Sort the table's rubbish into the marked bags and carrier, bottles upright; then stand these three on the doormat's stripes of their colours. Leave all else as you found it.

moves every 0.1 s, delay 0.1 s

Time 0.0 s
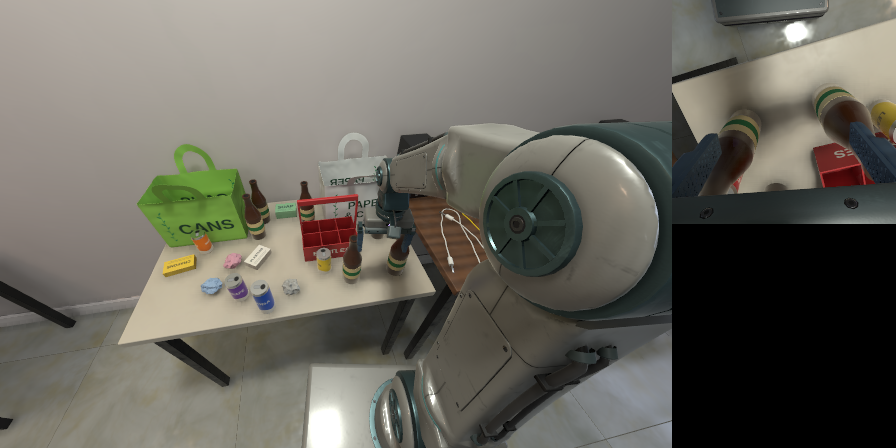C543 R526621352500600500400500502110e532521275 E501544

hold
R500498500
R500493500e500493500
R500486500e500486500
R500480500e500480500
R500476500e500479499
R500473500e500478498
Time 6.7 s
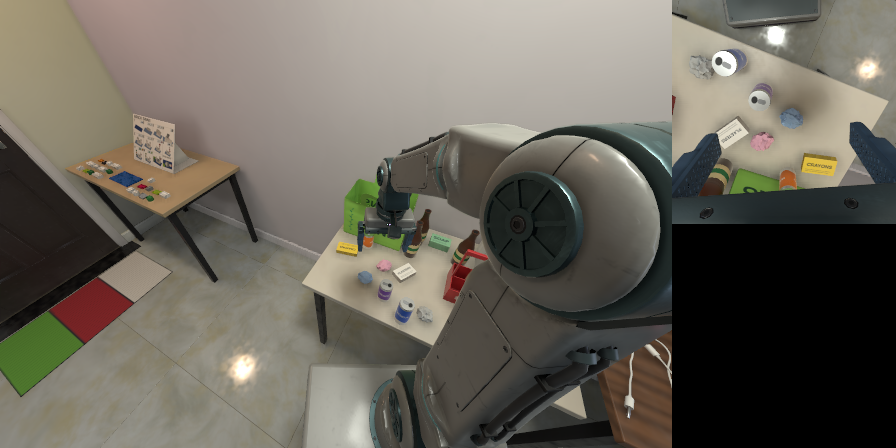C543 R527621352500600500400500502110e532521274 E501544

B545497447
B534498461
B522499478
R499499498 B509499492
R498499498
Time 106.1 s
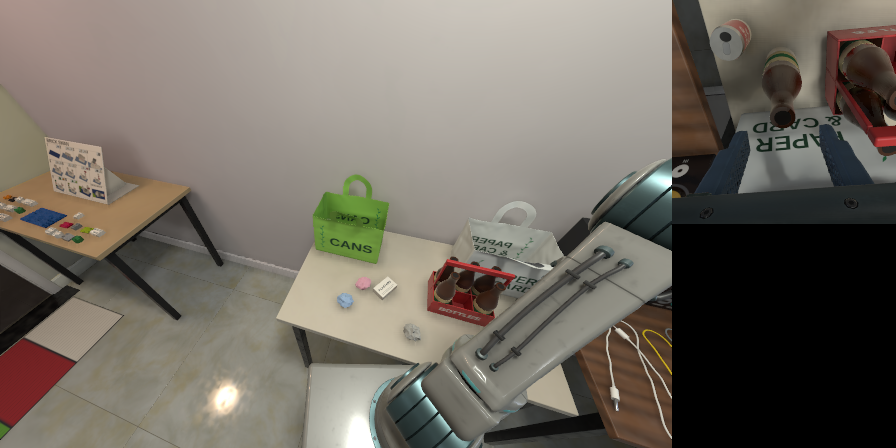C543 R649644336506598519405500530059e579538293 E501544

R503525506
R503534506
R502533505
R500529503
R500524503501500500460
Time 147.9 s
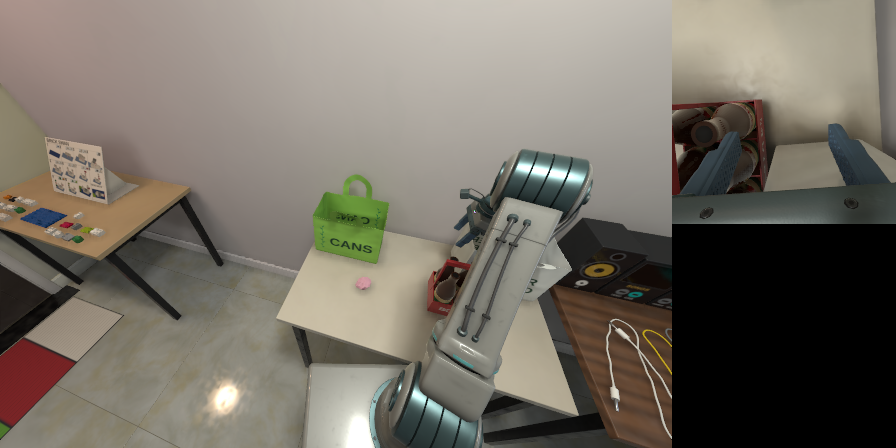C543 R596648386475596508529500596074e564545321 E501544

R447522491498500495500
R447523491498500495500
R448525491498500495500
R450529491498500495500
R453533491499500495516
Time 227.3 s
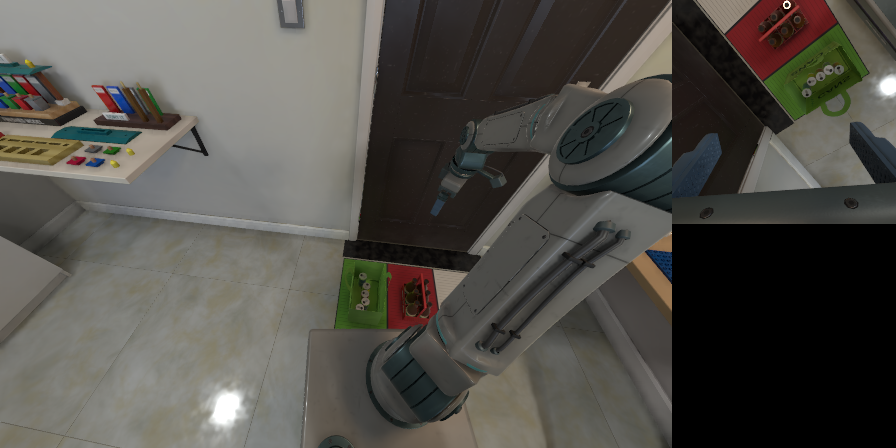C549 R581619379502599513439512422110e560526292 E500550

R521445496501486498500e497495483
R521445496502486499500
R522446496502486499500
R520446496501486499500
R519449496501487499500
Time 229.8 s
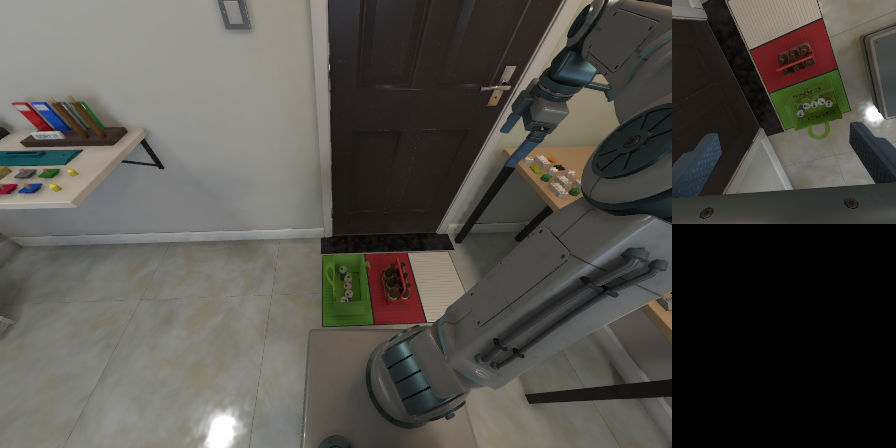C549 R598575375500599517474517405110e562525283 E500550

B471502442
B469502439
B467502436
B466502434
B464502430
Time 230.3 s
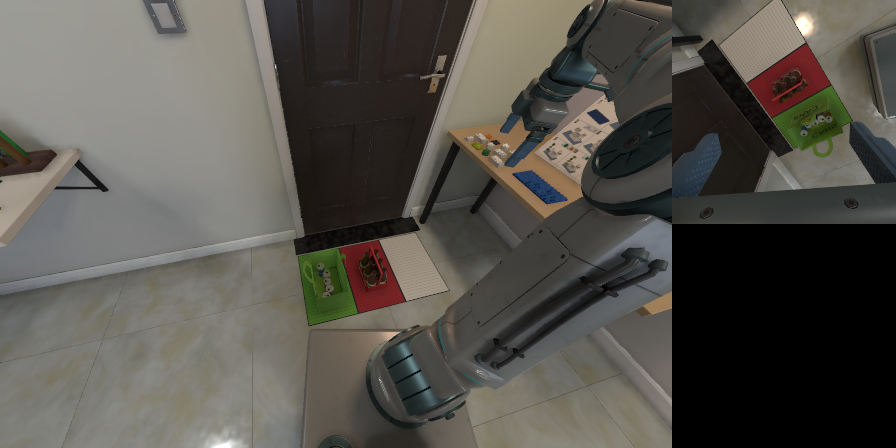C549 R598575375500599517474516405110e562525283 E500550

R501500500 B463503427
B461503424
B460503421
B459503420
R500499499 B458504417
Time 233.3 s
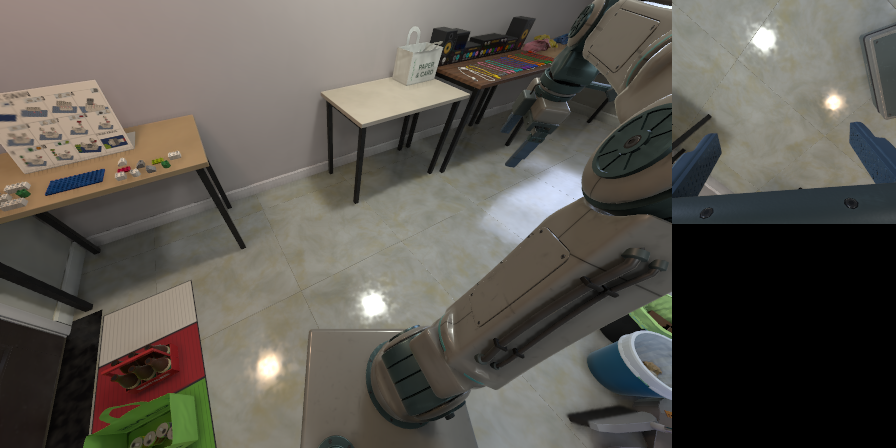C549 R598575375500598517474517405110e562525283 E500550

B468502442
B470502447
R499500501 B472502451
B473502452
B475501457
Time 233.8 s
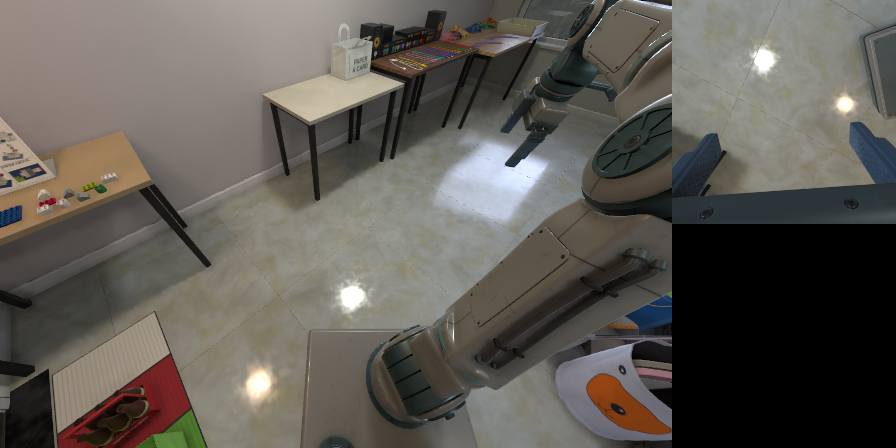C549 R598575375500598517474517405110e562525284 E500550

B477501461
B479501465
B481501466
R500500500 B484501470
B486501474
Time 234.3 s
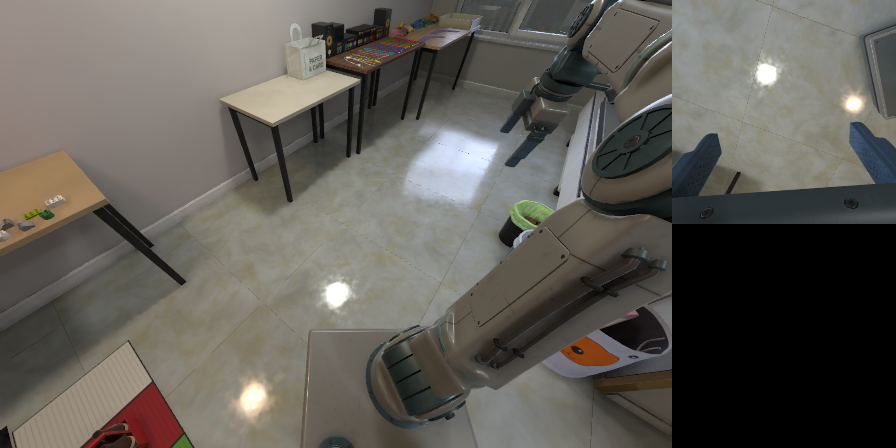C549 R598575375500598517474517405110e561525284 E500550

R499500501 B488501477
B490501481
B492500485
R499500501 B494500489
B496500492
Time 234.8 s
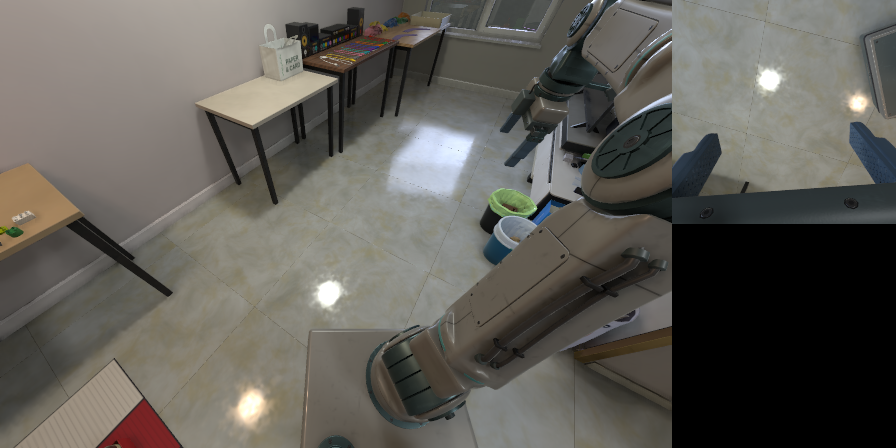C549 R598575375500598517474517405110e561525285 E500550

hold
B503500497
B507500497
B512500496
B516500495
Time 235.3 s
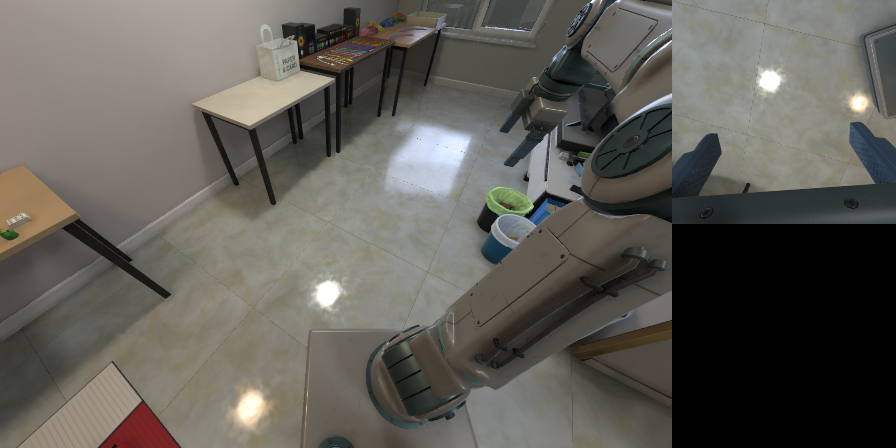C549 R597575375500598517474517405110e561525286 E500550

B521500494
B525500493
B530500493
B534500492
B538499491
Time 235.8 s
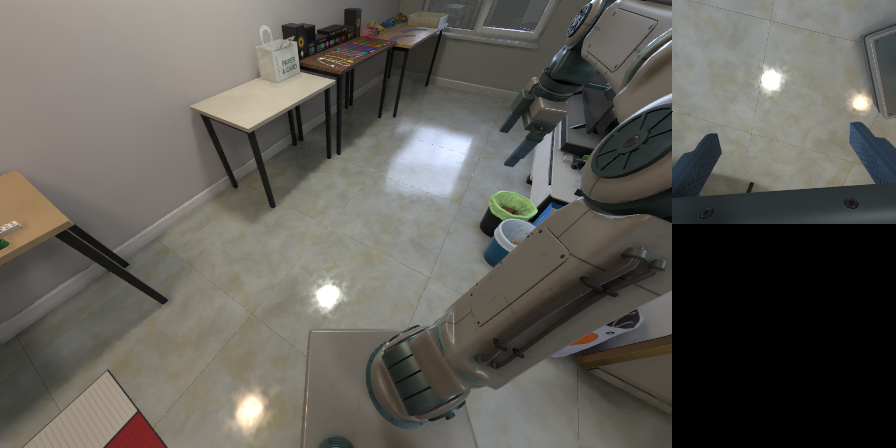C549 R597575375500598517474517405110e561525287 E500550

B542499490
B546499490
B550499492
B554498492
B557498492
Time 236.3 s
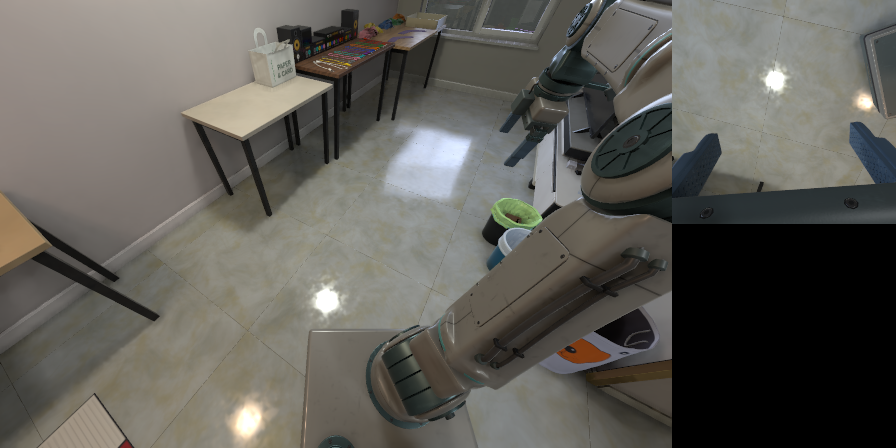C549 R597575375500598517474517405110e561525288 E500550

B560498493
B563498496
B566498497
B569499498
B571499498
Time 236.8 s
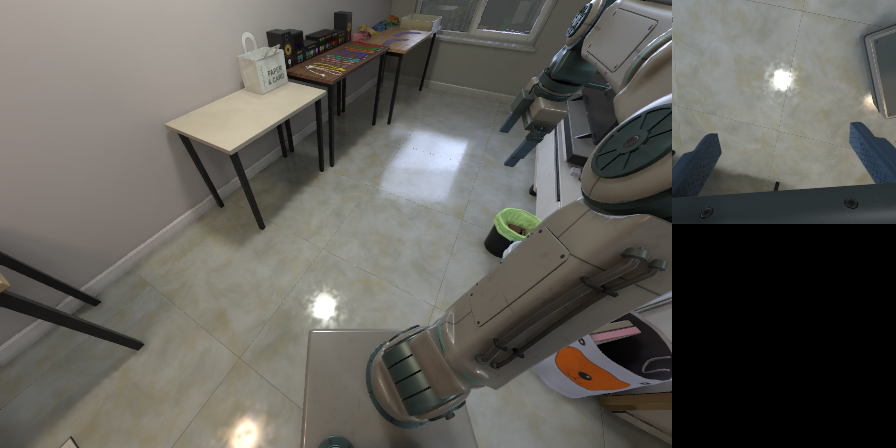C549 R597575375500598517474517405110e561525289 E500550

B573499498
B575499497
B577499498
B578499497
B579499497
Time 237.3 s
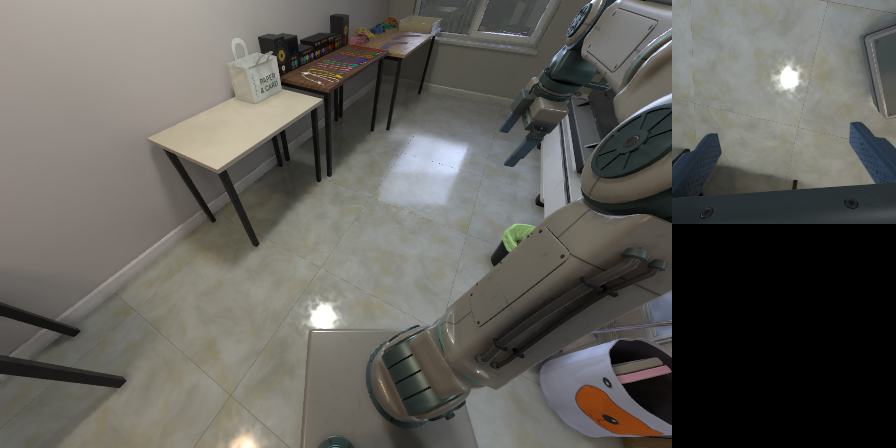C549 R597575375500598517474517405110e561525289 E500550

B580499497
B581499497
B581499497
B580499497
B580499498
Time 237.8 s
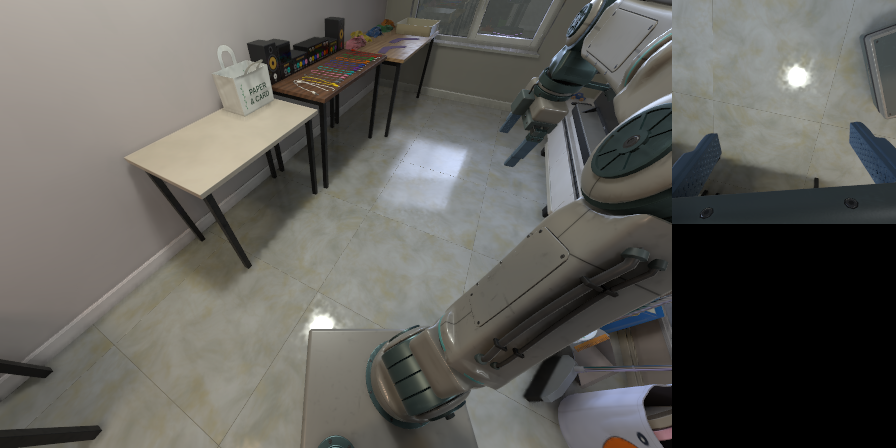C549 R597575375500599517474517405110e561525289 E500550

B580499497
B579500498
B578500497
B577500497
B575499495
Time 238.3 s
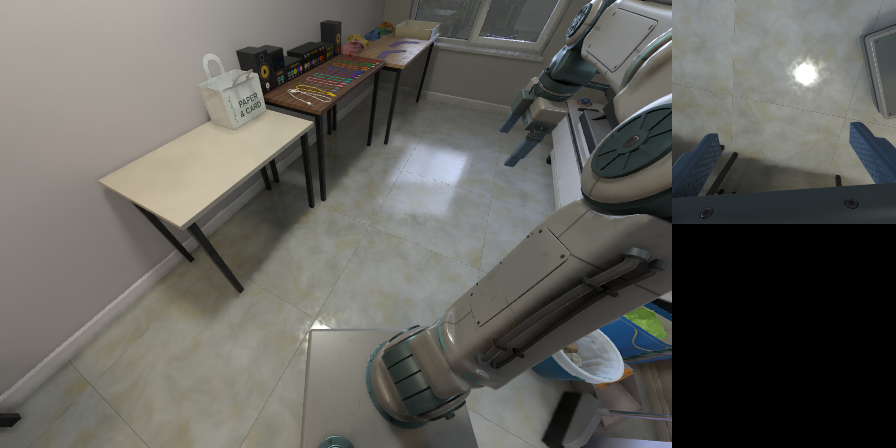C549 R597575375500598517474517405110e561525289 E500550

B573499496
R500500499 B571500497
B569500499
B566500497
B563500496
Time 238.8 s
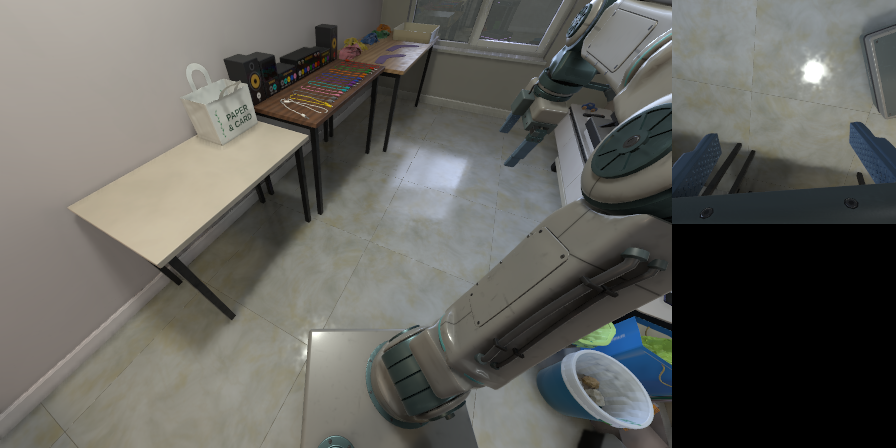C549 R597575375500599517474516405110e561525288 E500550

B560500497
B557500497
B554500497
B550500497
B546500497
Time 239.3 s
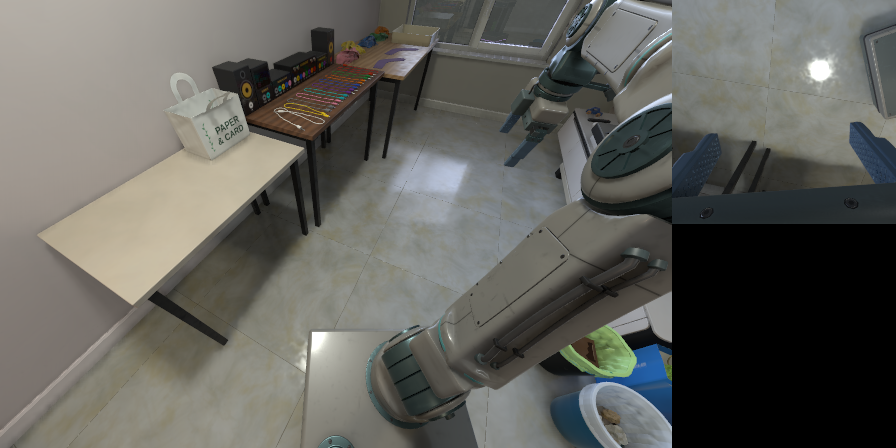C549 R597575375500599517474517405110e561525288 E500550

B542500497
B539500497
B534500498
B530500498
B525500499
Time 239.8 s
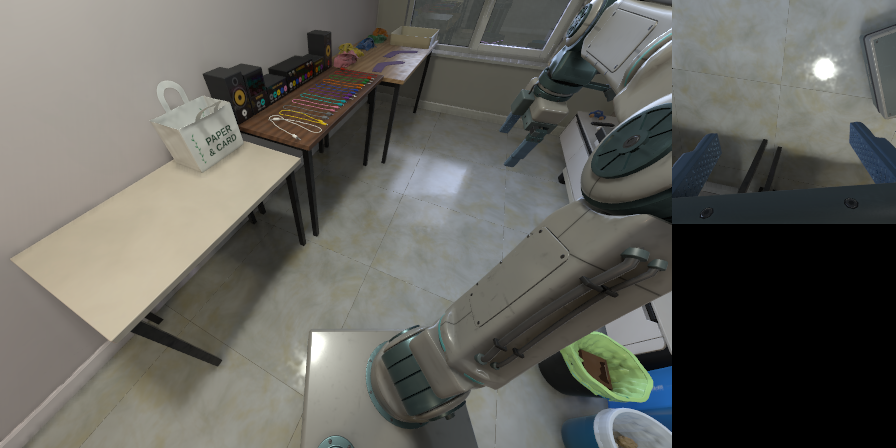C549 R597575375500599517474516405110e561525287 E500550

B521500499
B516500499
B512500499
B507500499
hold
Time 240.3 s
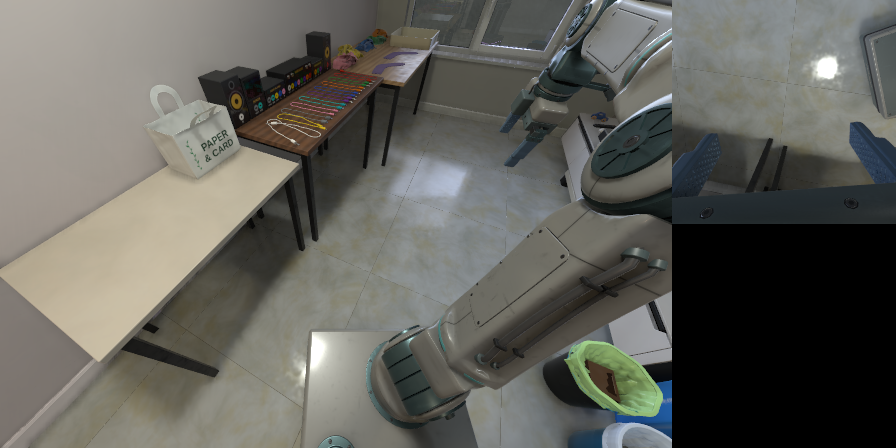C549 R597575375500599517474516405110e561525286 E500550

hold
B500500500
B507500500
B520500500
B534500501
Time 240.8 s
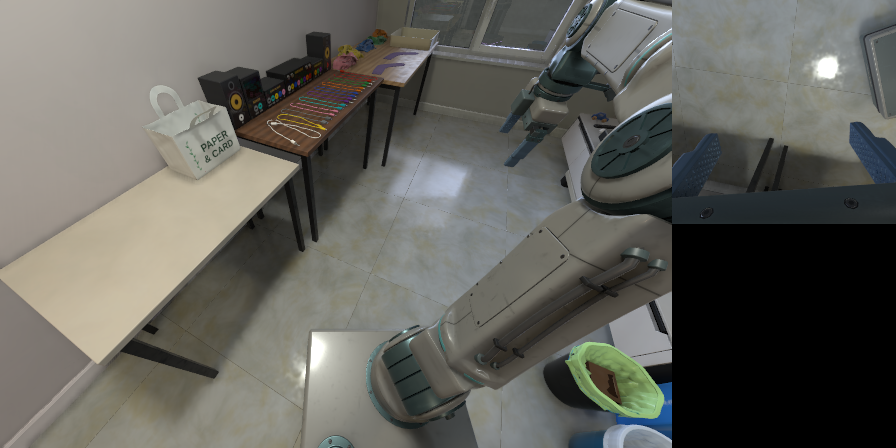C549 R597575375500598517474517405110e561525287 E500550

B539500501
B533500502
B518500502
B508500505
B508500512
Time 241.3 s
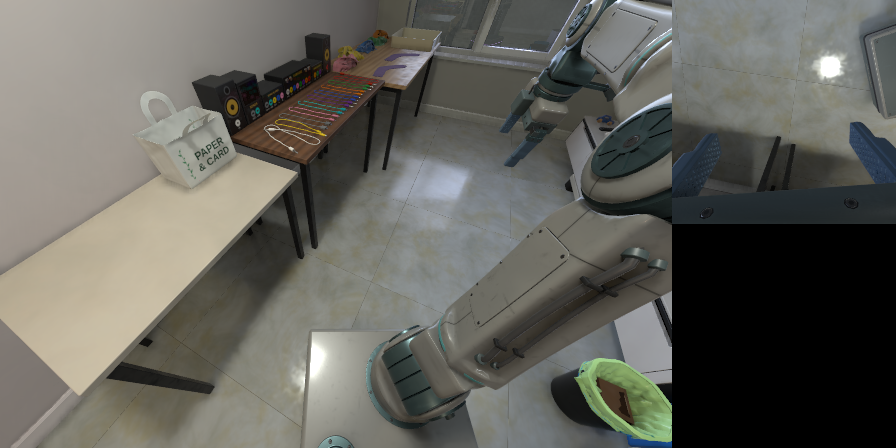C549 R597575375500599517474516405110e561525285 E500550

B516500522
R499501502 B525501533
B533501542
R499500501 B540502551
B547503558
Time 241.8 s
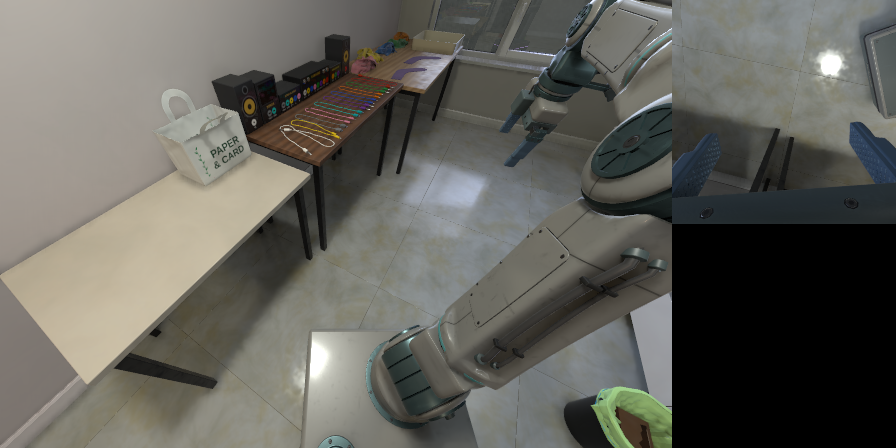C549 R597575375500598517474517405110e560525288 E500550

R499500501 B553503566
R498500501 B557504571
B561505576
B565505582
R499500501 B568506583
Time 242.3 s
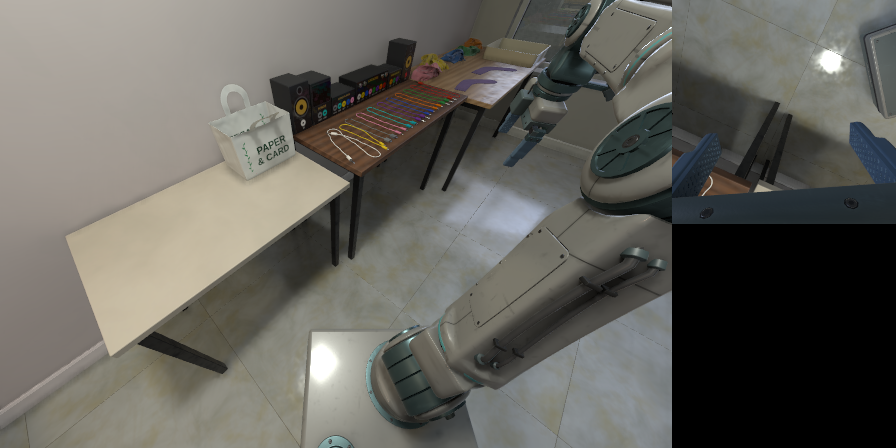C549 R597575375500598517474517405110e560525290 E500550

B569506585
B570506587
B570506585
B570506585
B567506583
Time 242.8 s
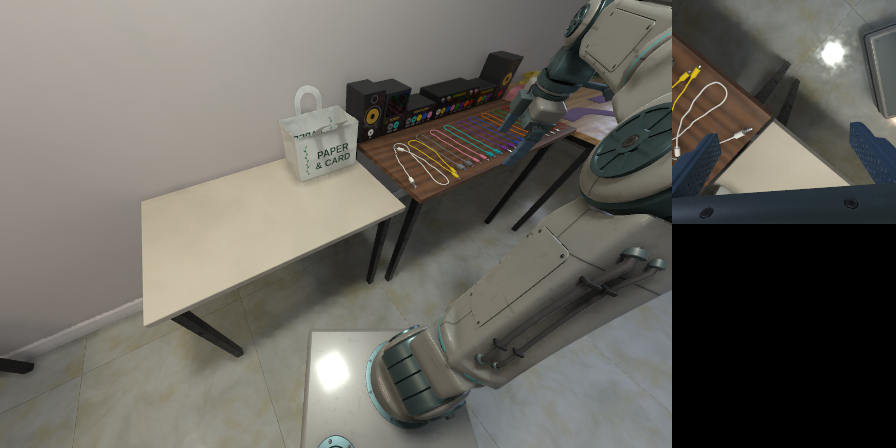C549 R597575375500599517474516405110e560525290 E500550

B565505578
B561505573
B557504568
B551504563
B545503554
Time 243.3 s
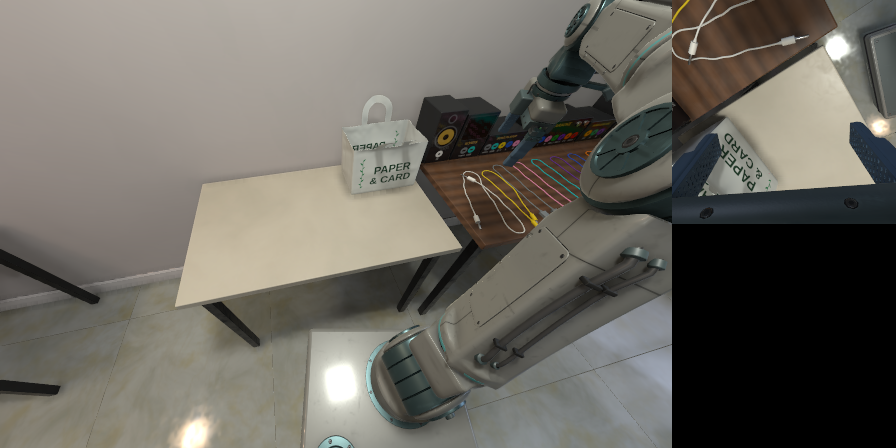C549 R597575375500599517474516405110e560525288 E500550

R501500499 B539503547
B532502537
B525502529
B517502518
R501499499 B509501510
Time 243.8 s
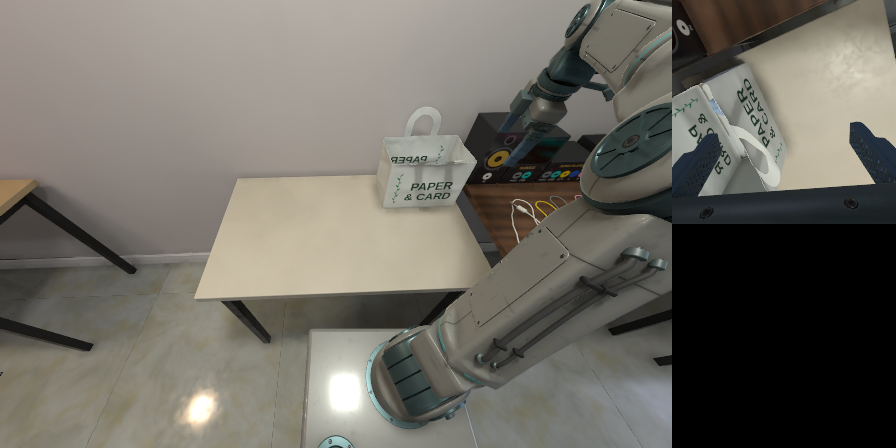C549 R597575375500599517474516405110e561525286 E500550

R501499498
R501499498
hold
hold
hold
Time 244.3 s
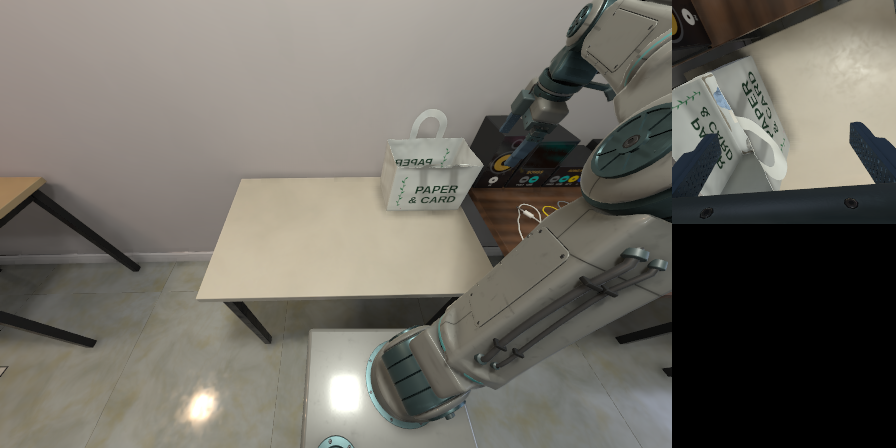C549 R597575375500599517474517405110e561525285 E500550

R500500500
hold
hold
hold
R495501513499498500500 B500500500
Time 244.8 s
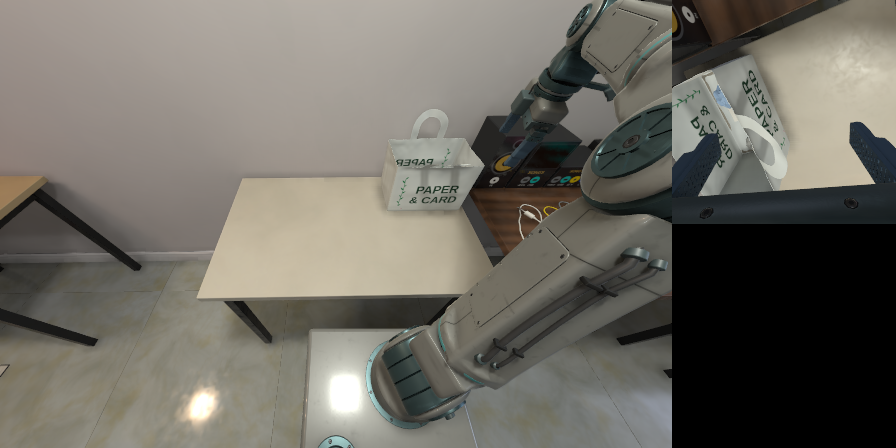C549 R597575375500599517474517405110e561525285 E500550

R490503526499496500500
R486507540498493499500
R483510546497492499500
R481513550497492499500
R482516550497492499500
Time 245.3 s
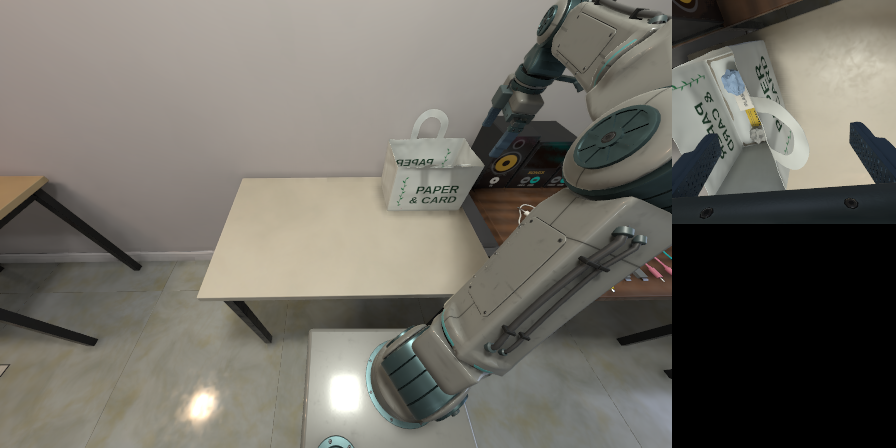C549 R591578392499599514484513402110e569534303 E500550

R483517548498491499500
R483520547498491499500
R483523545498492498500
R485523541498493498500
R488520533498494499500
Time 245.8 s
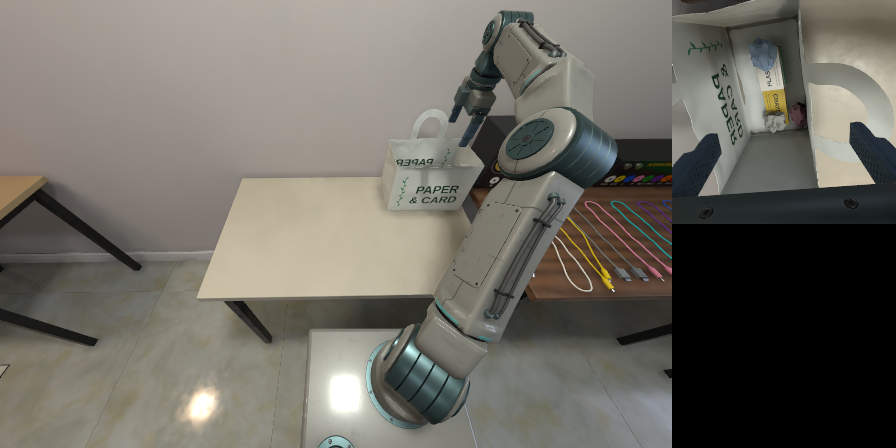C549 R583588415499600509498509400110e568550328 E500550

R492515523499495499500
R496507511
hold
R501499500
hold
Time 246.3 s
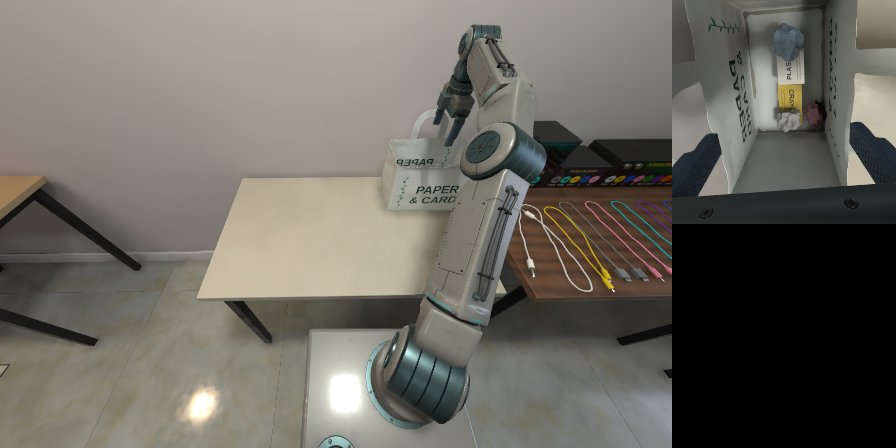C549 R580593423500600507504507400110e565557336 E500550

hold
R501509490502500500500
R502519480504500500500
R502527475506500501500
R500532482507499501500e516477462
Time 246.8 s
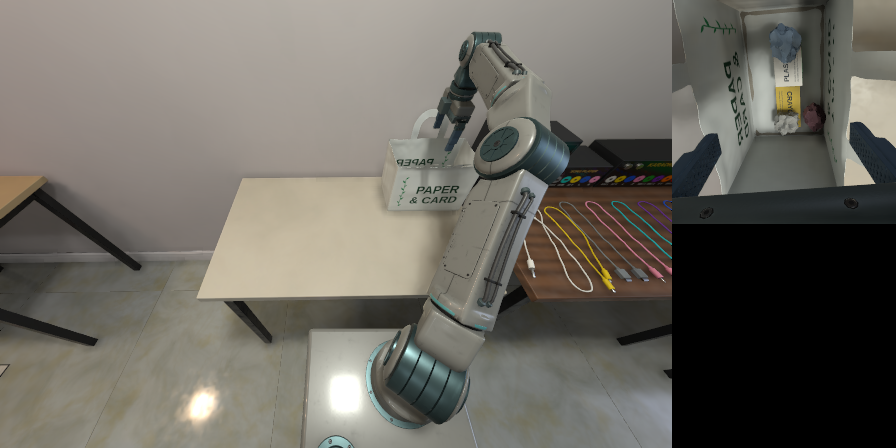C549 R580598419500599511504511401110e570548324 E500550

R499536493509499501500
R500533504511500501500
R499521520511500501500
R498509534511500501500
R498503541513500501500
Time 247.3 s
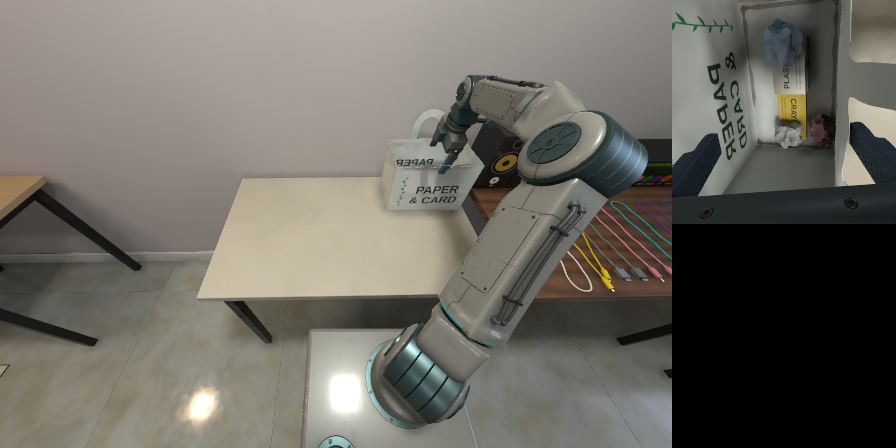C549 R580612421498596527505527404110e575546319 E500550

R498504542515500500500
R498505538518500500500
R498507533518500501500
R499507522510500501500
R500509513499500500500
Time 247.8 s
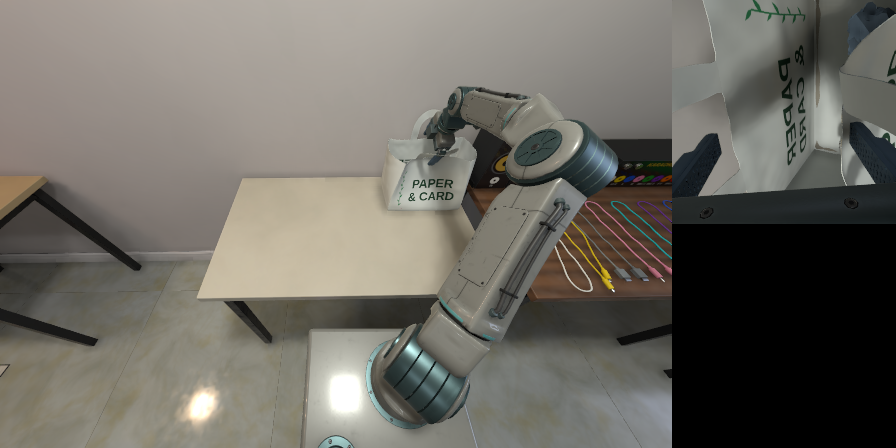C549 R579615440497585552504552415110e577551323 E500550

R499510506489500499500
R500510501483500499500
R500508498481500499500
R501508495481500499460
R501506491483500499490
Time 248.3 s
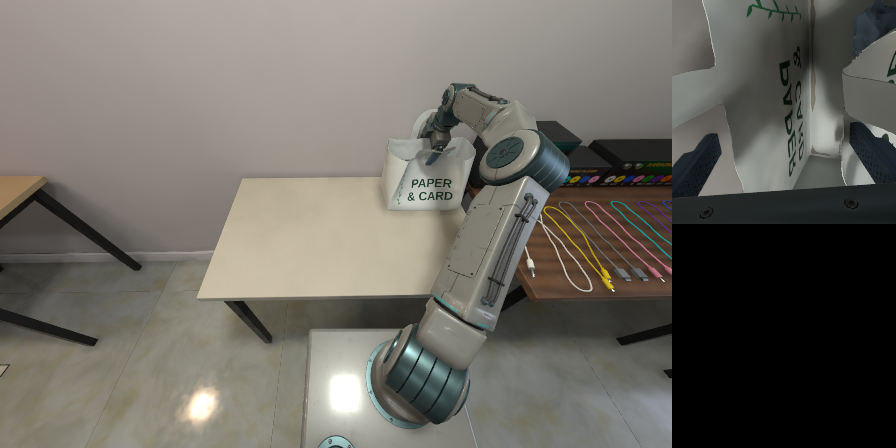C549 R579619441498595531505531405110e571563337 E500550

R501506488484500499490
R501504481486500499460
R501502475488500499460
R501500472490500499490
R501499474491500499490
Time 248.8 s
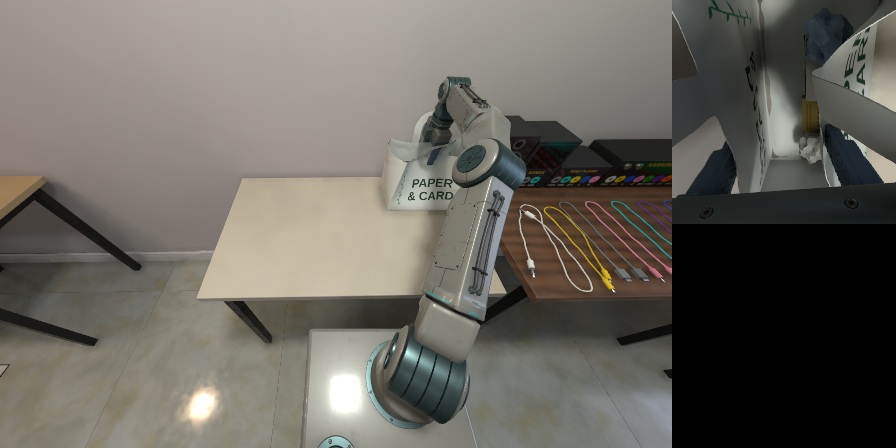C549 R580622432499600507505507400060e568566341 E500550

R501500484494500500490
R501500493498500500490
R500501499500500500490
R499500500500500500490
R500499501500500500490
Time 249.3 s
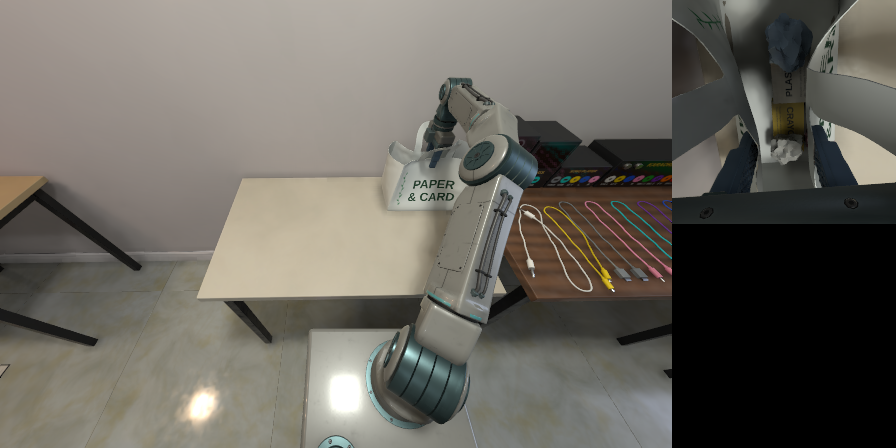C549 R580622426500600500505500400043e569564339 E500550

R500500501500500500490
R500500500500500500490
R500500500500500500490
R500500500500500500490
R500500500500500500490
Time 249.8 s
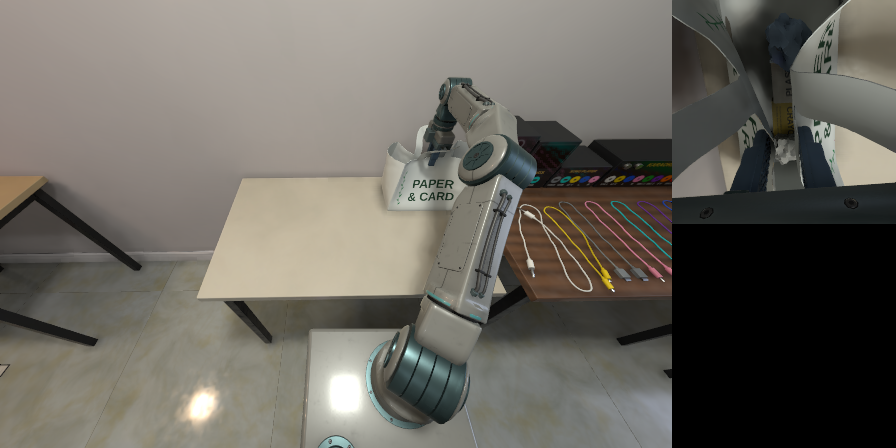C549 R580622427500600500505500400024e569565340 E500550

R500500500500500500490
R500499500500500500493
R500498500500500500494
R500489500500501500495
R500477499
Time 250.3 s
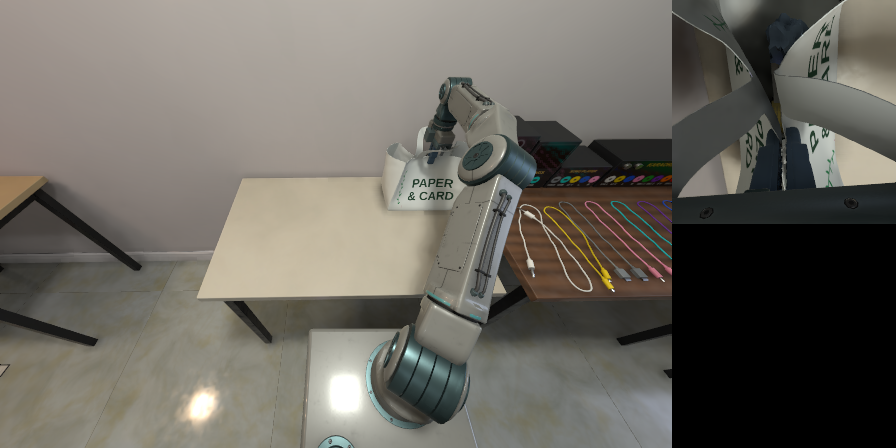C549 R580621427500600500505500400002e568565340 E500550

R500466496500501500500
R501461493500502500500
R501460486500504500500
R501463479500506500500
R502466467500510500500
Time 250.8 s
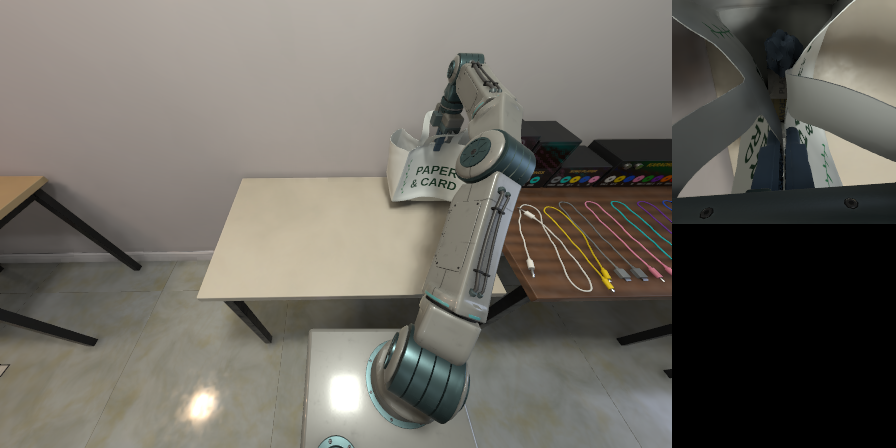C549 R580604423500600500500500400002e566558335 E500550

R503470457500514500500e508459456
R504475449500517500500
R505478447499517501500
R509481446499516501500
R514483447499515500500
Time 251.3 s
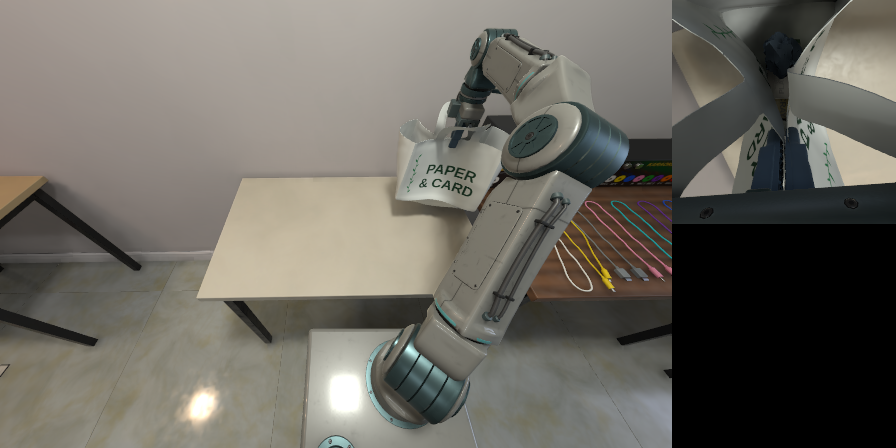C549 R582590400500600500475500403002e567537311 E500550

R521485448500515500500
R525486450500515500500
R530487452499515500500
R533487455499515500500
R534489461500514500500
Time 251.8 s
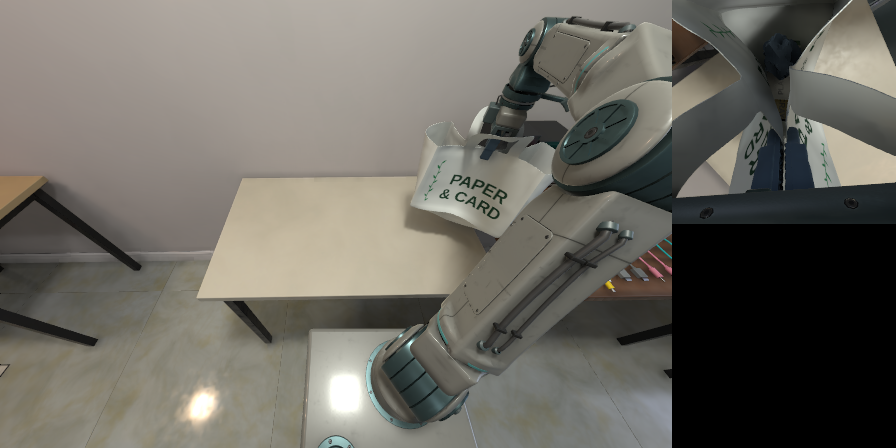C549 R594583374500600500450500413002e561526291 E500550

R532490467500512500500
R525492475500509500500
R517494483499507500500
R509497490
hold
